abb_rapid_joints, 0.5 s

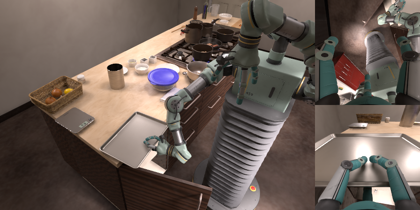R joints 67 25 -130 75 102 -150 -20, 483 -441 907, 13 -98 -15, -87 -4 -50, 7, tips 0 -9 148, 12 7 147, -11 7 148. L joints 141 -7 -110 44 -93 143 -95, 452 -42 1469, 0 0 -100, 0 -100 0, 142, tips 0 82 147, 71 -41 147, -71 -41 147. Torso joints 490. Camera 1083 105 1876, -61 -47 -64, -61 79 0
T_ROB_R: MoveAbsJ [67.5,24.6,-130.0,74.6,101.8,-150.0,-19.9], vmax, fine, tool0;
T_ROB_R: g_MoveTo 7.4;
T_ROB_R: Set_thumb [0.0,-8.8,148.2];
T_ROB_R: Set_index [11.7,7.1,146.8];
T_ROB_R: Set_middle [-10.7,6.7,147.5];
T_ROB_L: MoveAbsJ [141.0,-6.8,-109.8,43.9,-92.9,142.8,-94.5], vmax, fine, tool0;
T_ROB_L: g_MoveTo 142.1;
T_ROB_L: Set_thumb [0.0,82.0,146.6];
T_ROB_L: Set_index [71.1,-41.0,146.5];
T_ROB_L: Set_middle [-71.1,-41.0,146.5];
Set_torso [490.0];

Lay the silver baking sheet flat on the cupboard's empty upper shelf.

T_ROB_R: MoveAbsJ [71.2,25.3,-131.7,78.1,105.8,-151.9,-18.0], vmax, fine, tool0;
T_ROB_R: g_MoveTo 0.0;
T_ROB_R: Set_thumb [0.0,-1.4,145.1];
T_ROB_R: Set_index [2.6,1.7,144.2];
T_ROB_R: Set_middle [-4.0,2.8,144.4];
